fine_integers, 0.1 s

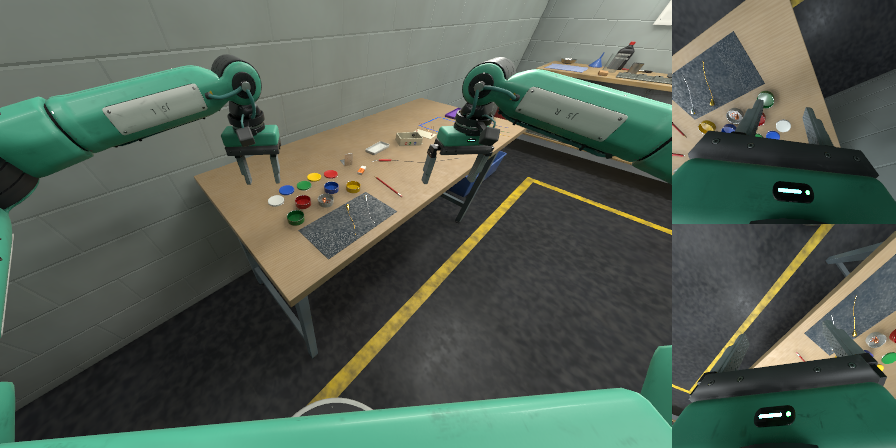R 603 -325 232, 0 0 -100, 0 100 0, 110. L 623 142 237, 1 0 -100, -1 100 0, 59. Camera 137 -6 546, 71 -5 -70, -7 -100 0
60280,-32496,23201,0,-31400,-12,11000,62301,14180,23746,-93,31311,0,5938

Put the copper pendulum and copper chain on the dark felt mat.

60318,-32538,23156,-5,-31403,-10,11000,65611,11388,21248,-362,30965,105,2238
